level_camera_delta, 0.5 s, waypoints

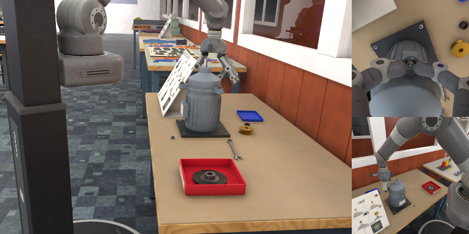R 164 284 1440, 0 100 0, 93 0 -36, 10, tips 0 -17 158, 30 107 170, 0 15 160, -30 108 170. Base. Camera 488, 1 31 95, 100 -4 0

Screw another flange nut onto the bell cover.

R500499501500461500490t500504498i500514489m500494497r500512492 B500500500
